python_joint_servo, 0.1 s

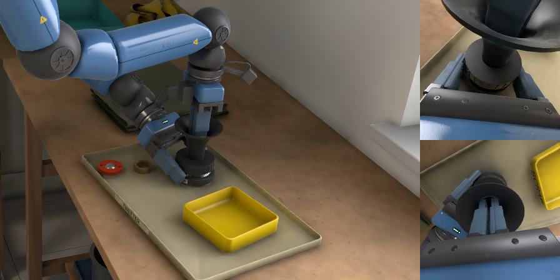R joints -12 17 79 0 -96 -164, 535 -118 104, 0 0 -100, -7 -100 0, 8. L joints -22 19 37 89 -36 69, 535 -115 26, 39 -80 -46, -90 -44 0, 81. Torso joints 815. Base. Camera -31 -1185 736, 43 77 -47, 90 -43 11
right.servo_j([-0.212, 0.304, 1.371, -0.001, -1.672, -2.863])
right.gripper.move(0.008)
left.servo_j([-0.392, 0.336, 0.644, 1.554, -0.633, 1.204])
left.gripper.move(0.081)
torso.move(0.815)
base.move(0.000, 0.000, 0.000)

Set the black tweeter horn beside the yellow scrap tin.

right.servo_j([-0.212, 0.305, 1.377, -0.001, -1.679, -2.863])
right.gripper.move(0.013)
left.servo_j([-0.392, 0.331, 0.655, 1.547, -0.634, 1.213])
left.gripper.move(0.094)
